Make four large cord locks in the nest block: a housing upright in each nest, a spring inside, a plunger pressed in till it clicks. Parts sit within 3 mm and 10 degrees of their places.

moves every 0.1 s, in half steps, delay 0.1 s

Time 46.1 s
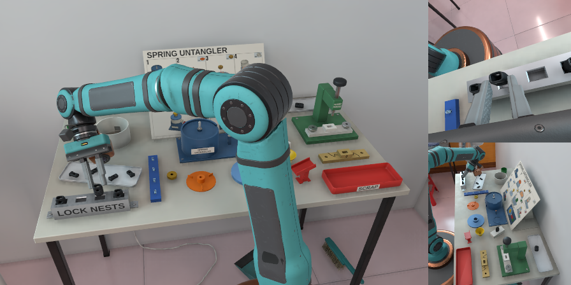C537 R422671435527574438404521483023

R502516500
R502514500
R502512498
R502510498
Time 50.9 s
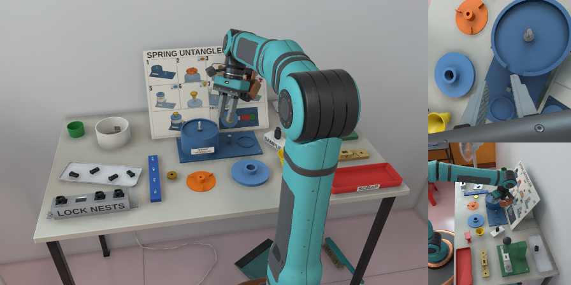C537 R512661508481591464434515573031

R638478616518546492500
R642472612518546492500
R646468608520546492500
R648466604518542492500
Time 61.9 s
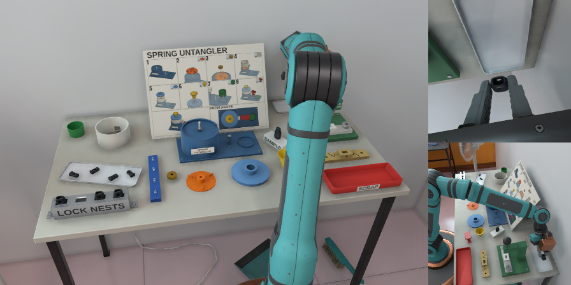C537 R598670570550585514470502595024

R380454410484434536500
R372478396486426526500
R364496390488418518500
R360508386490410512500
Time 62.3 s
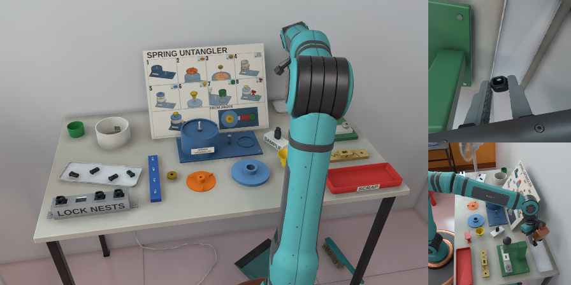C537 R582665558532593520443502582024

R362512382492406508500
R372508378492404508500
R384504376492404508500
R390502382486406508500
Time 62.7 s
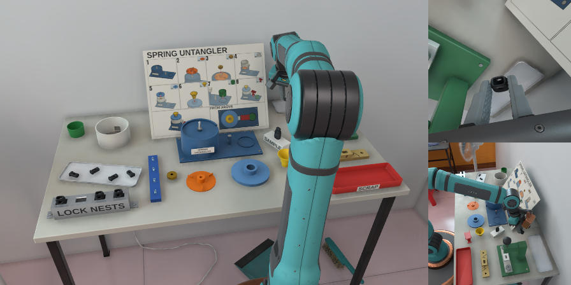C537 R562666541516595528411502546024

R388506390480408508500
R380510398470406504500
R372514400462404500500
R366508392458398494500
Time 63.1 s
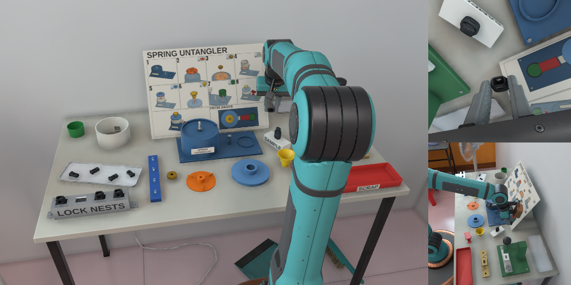C537 R545667525501598522400501500024

R366502384456396490500
R372490376460396484500
R380480374464400482500
R390472374468404478500
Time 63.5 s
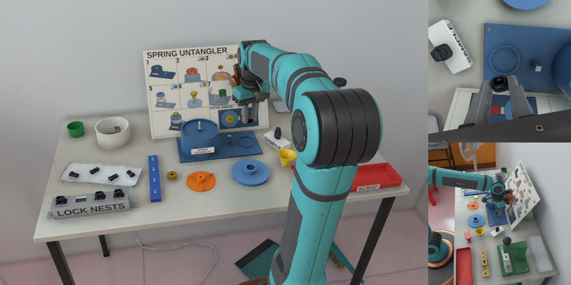C537 R523667506503600499418502443024

R398466378472408476500
R402466384476410474500
R404468390482412474500
R398478400486412474500
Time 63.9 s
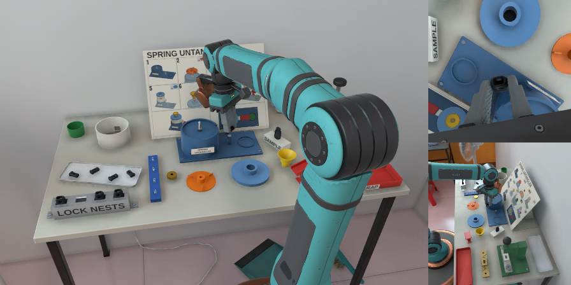C537 R510663491516598492448501414024

R390488408490414474500
R382498416494414474500
R376506418496414476500
R372510418500414476500
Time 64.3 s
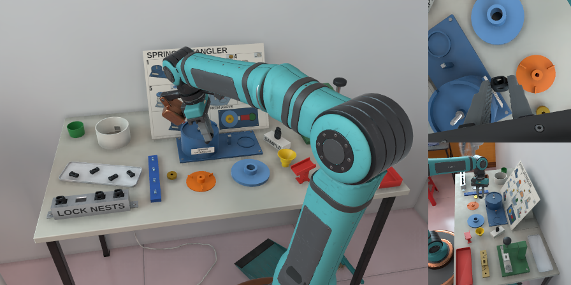C537 R493661477532595498491501400024

R368512418502414478500
R364512418506414478500
R360512418508412478500
R354512416512410480500
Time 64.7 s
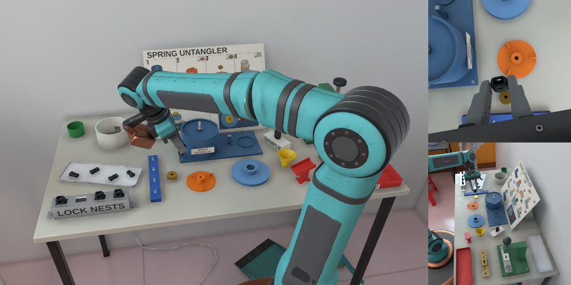C537 R474663466541590516535501406024

R348510416514408480500
R344510418518406482500
R340508424520406482500
R338512432524406484500
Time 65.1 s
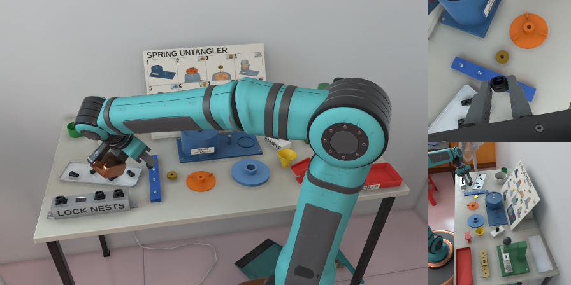C537 R451665454537583541574500433024

R336516442528410486500
R340516450532412490500
R348514454532414492500
R368510446528420496500
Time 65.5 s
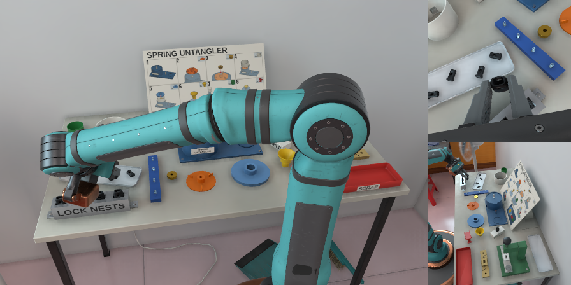C537 R424667444515572568598500478024

R398510434520430498500
R430508426512444500500
R458508430506458500500
R476506444502472500500
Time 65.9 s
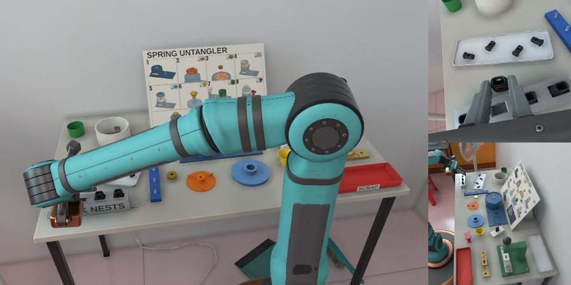C537 R412669436494566575600500508024

hold
R496502484500492502500
hold
hold
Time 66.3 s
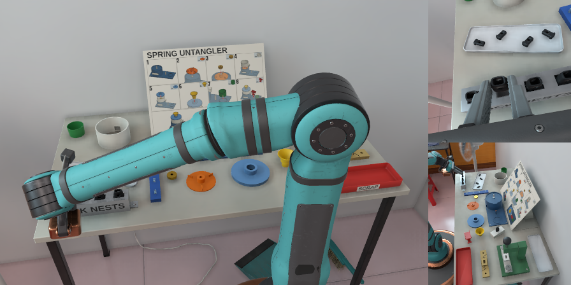C537 R409670431487566574599500517024

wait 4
R504496500
hold
hold
R504504498
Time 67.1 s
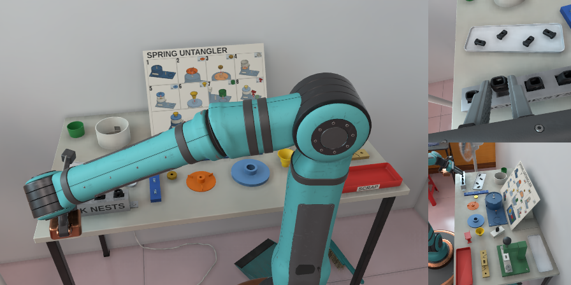C537 R410670431487566574598500517024

R504512496
R504516496
R504518496
R504518498498500498500
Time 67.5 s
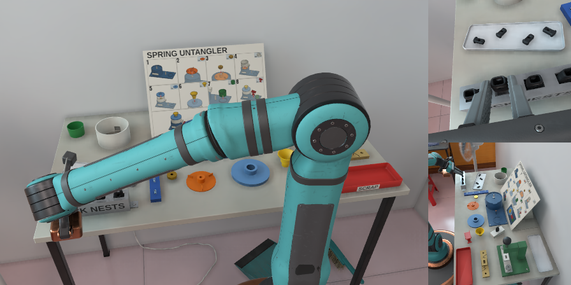C537 R410672430487566574598500517024

R504518498
R502516500
R502516500500500500500
R502514500
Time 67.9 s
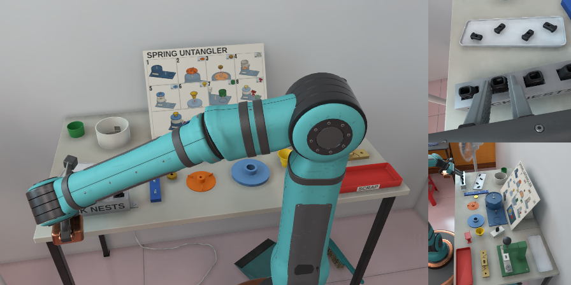C537 R410675430487566574598499517024

R502512498
hold
hold
hold
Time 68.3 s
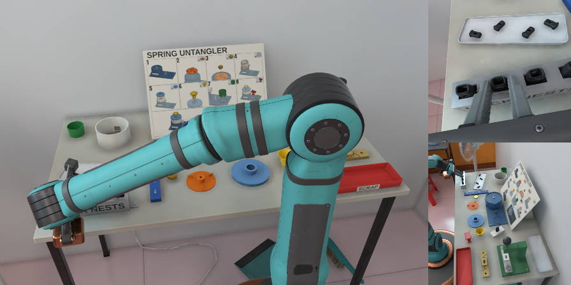C537 R410677430487566574598500517024

hold
R502498498500500500510
R502498498500500500509
hold
hold
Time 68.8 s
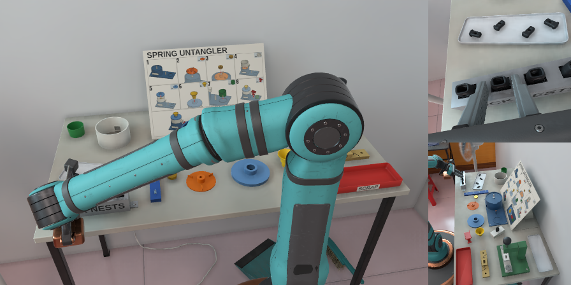C537 R410677430487566574598499517033

hold
hold
R504484492
R506472482
R510460476498504500500
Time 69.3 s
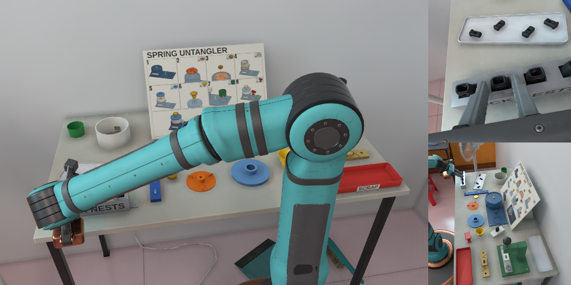C537 R410676430487566574598499517033

R516452478496510500500
R526454496492524500500
R536458520488538500500
R546470548482556500500
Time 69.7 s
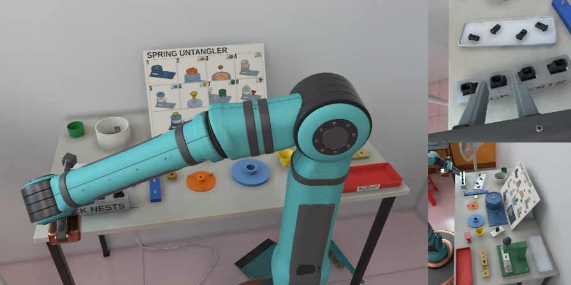C537 R412670427492568573599500511033

R554482572476568500500
R560496588470578502500
R564504598466582506500
R570512602462586514500
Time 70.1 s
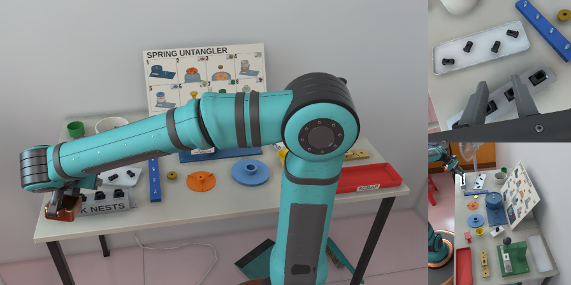C537 R421668440518578560596499472033

R574518604460588520500
R580526606460590528500
R582532608462594536500
R584536608468596542500
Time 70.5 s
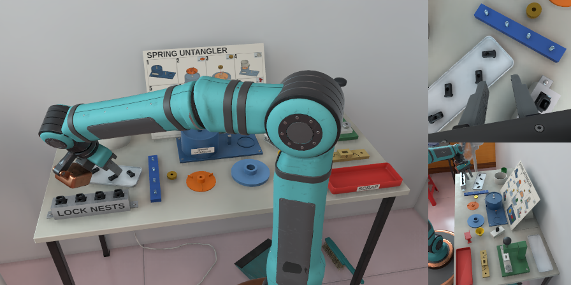C537 R432672456529591530573499432033

R582536608472596544500
R576532602478590544500
R568526594484582542500
R558522582490570536500
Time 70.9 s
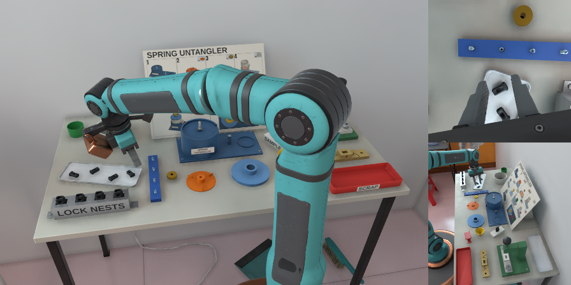C537 R443677472515599505532500405033

R550518570494558530500
R538516554498546522500
R528514542498534516500
R518510526500522510500
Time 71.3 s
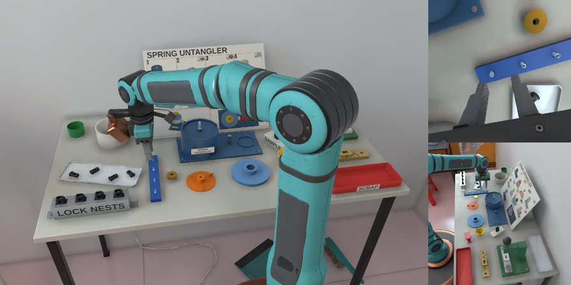C537 R449680481503600500507500400033

hold
hold
hold
hold
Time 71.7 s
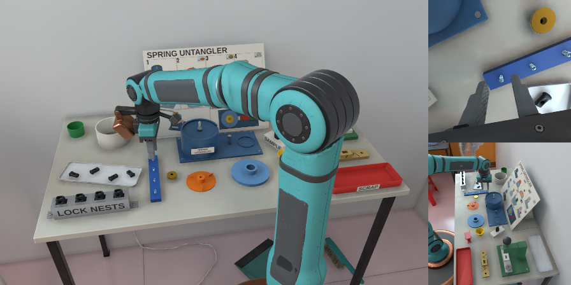C537 R451681483500600500500500400033

R500504498500500500495
R500510496
R498516496500500500495
R498518496500500500495
R500516496500500500495
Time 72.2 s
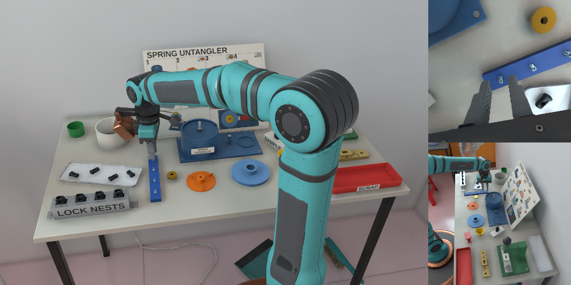C537 R451683483500600500500500400024

R500514498500500500494
R502508498
hold
hold
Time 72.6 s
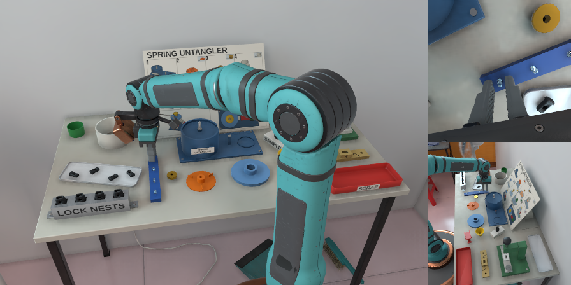C537 R450685483500600500500500400017

hold
R502498498500500502497
hold
R502498498500500500497
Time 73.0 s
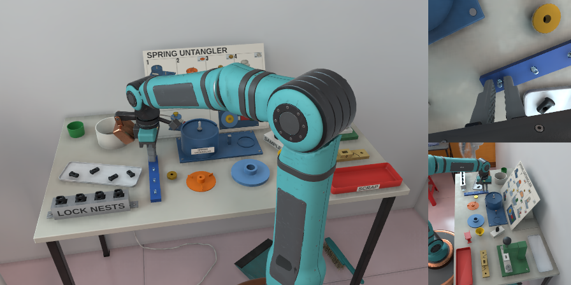C537 R450685483500600500500500400014

hold
R502498500500500500497
hold
R502496500500500500497
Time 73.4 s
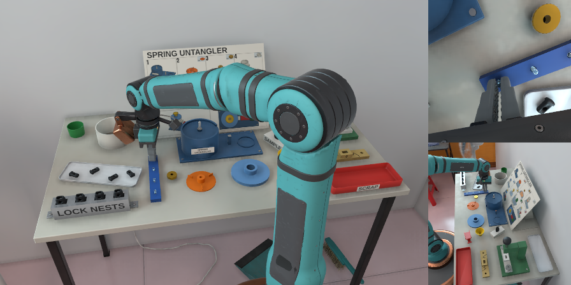C537 R450686483500600500500500400006

hold
hold
R500498498500500500508
hold
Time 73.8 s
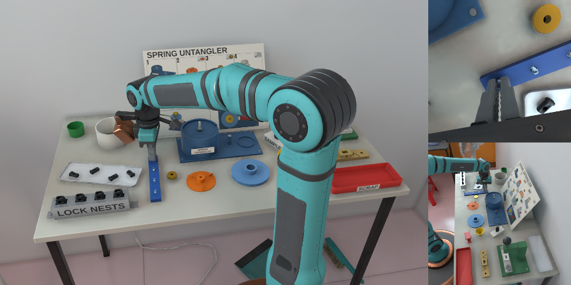C537 R450685483500600500500500400005

hold
R502498498
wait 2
R502484498
R500468496
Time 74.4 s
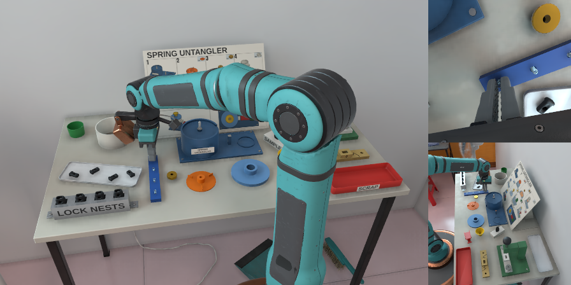C537 R450685483500600500500500400006

R496452484502498500500
R488444466502496500500
R478442434502492500500
R466446406500490500500
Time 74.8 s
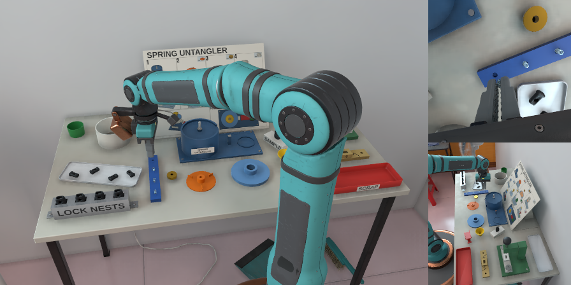C537 R449678479500600500502500400006

R456454378500488502500
R450462362498486502500
R448472352498484502500
R448476352498484500500
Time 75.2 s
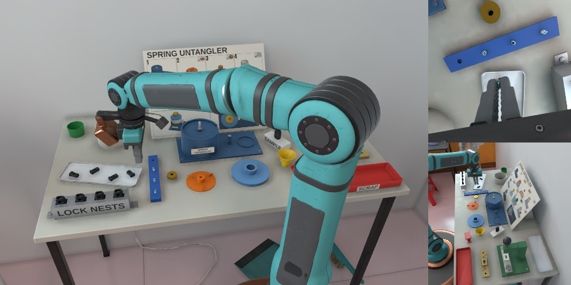C537 R442672460500600501508501400006

R450482360498486500500
R456484376498488500500
R466488398498490502500
R474492424498492502500
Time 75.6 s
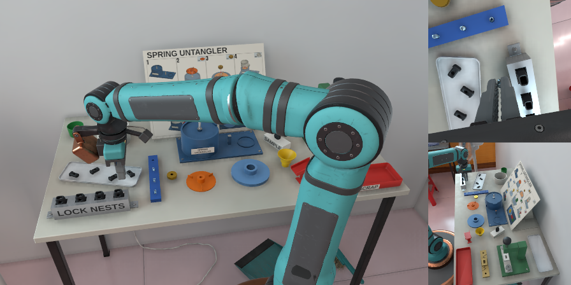C537 R434670440500600501515501401006

R484496452
R492498474
R498498488
hold
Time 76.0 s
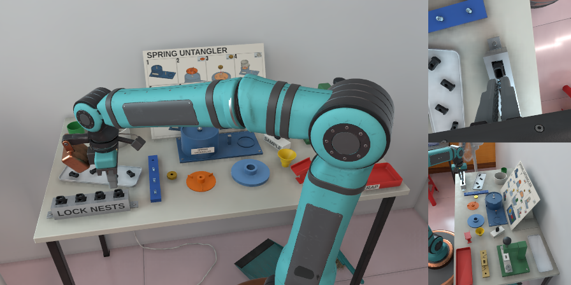C537 R432669435500600500518500402006

hold
hold
R510500502
R516502504
R516506504
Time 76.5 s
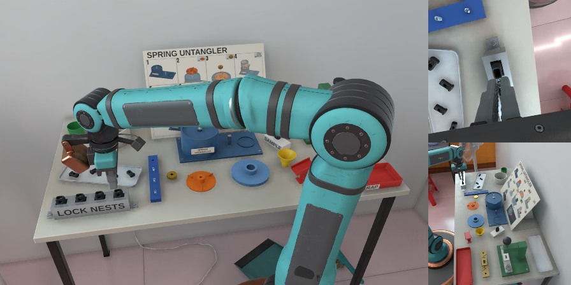C537 R433670435500600500518500402006

R512506502
R506508500
R504508500
R502510500
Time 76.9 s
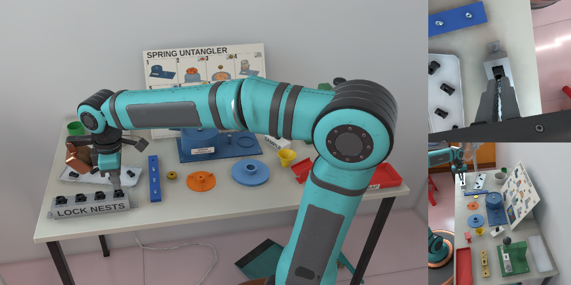C537 R434671435500600500518500402006

R502512500
R502514500
R502512498
R502508498
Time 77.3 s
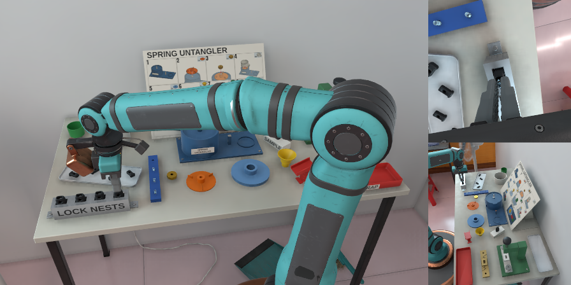C537 R434673435500600500518500402006

hold
hold
hold
hold
R502498500500500500511
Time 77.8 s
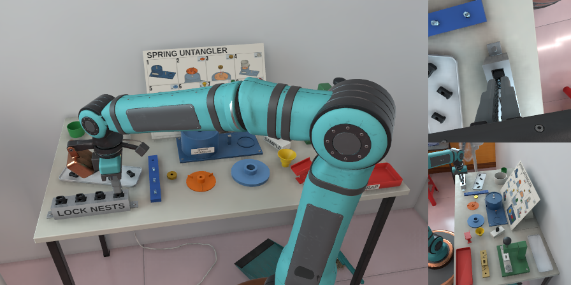C537 R434674435500600500518500402006

hold
hold
hold
hold
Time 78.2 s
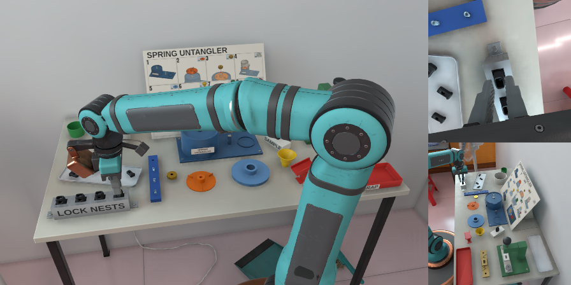C537 R434674435500600500518500402017

hold
hold
R504482500502502500505
R510468502
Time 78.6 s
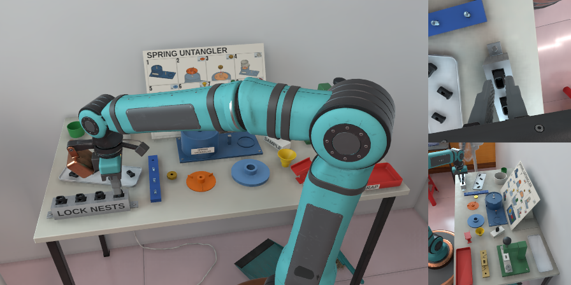C537 R434674435500600500517500402018

R530464510500510500500
R556474520500518500500
R580500532500530500500
R596526540500538500500
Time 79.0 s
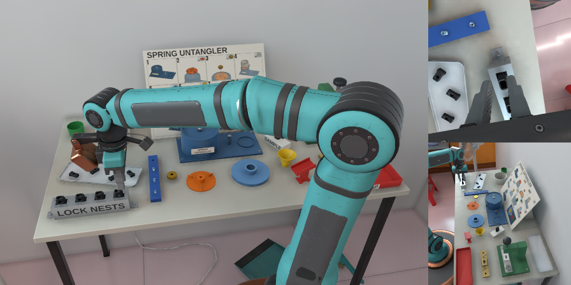C537 R440670438500600500510500401022

R594548542500542500500
R584556540500540500500
R566552532500532500500
R550542522502524500500
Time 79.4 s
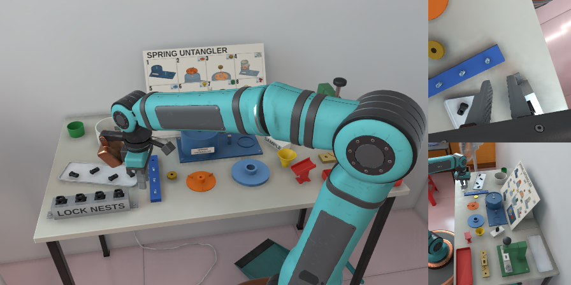C537 R453678444500600499489499401022

R532526514
R518512506502508500500
hold
hold
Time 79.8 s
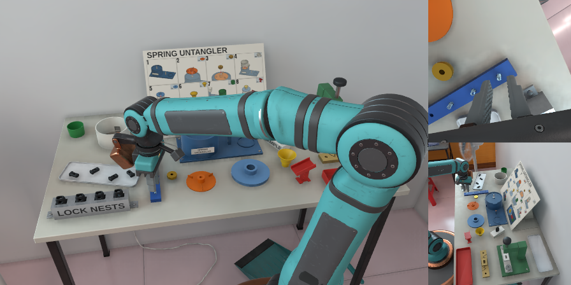C537 R457681446500600500483500401022

hold
hold
R502504498500500500497
R502512500
R502518500
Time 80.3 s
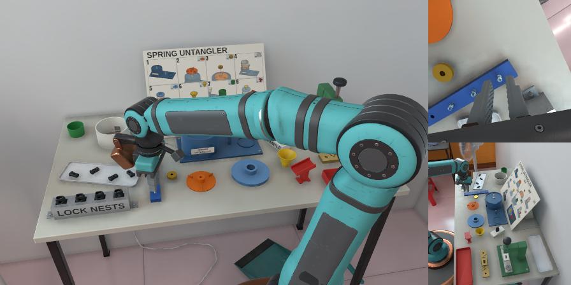C537 R457681446500600500483500402019

R500520500
R500516498
R500512498
hold
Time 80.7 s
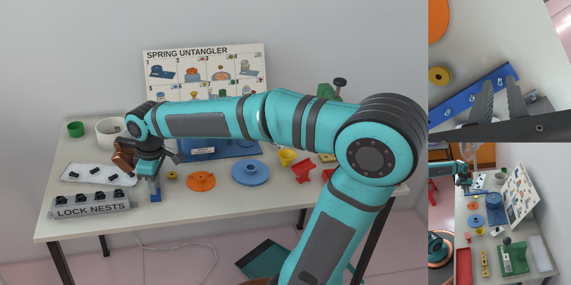C537 R457685446500600500483500402019

R502504498
hold
hold
hold
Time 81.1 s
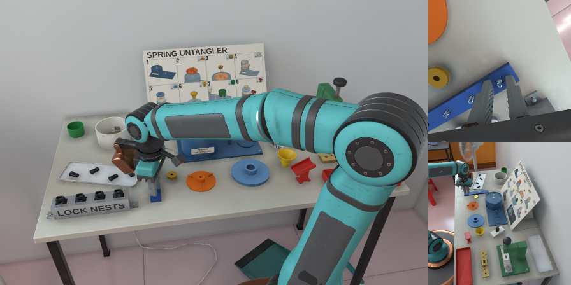C537 R457685446500600500483500402019

hold
R502498500500500500497
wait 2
R500498498500500500497
hold
